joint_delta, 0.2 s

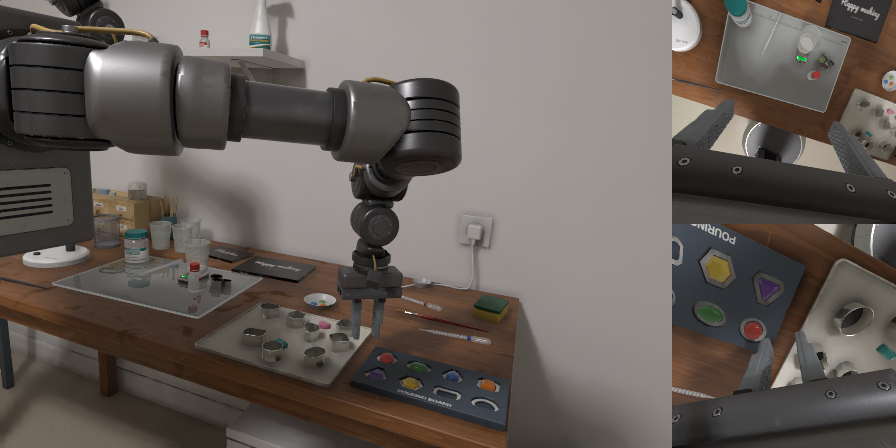R joints 89 49 -112 94 -68 -2 90, 511 -390 829, 0 0 -100, -71 71 0, 27. L joints 143 27 -111 132 -70 25 -153, 425 201 1161, 25 7 -97, 28 -96 0, 110. Torso joints 734. Base. Camera -191 -743 1209, 83 51 -22, 54 -84 6

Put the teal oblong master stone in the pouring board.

R494450504570494474455500 L500500500500500500500500 B500500500
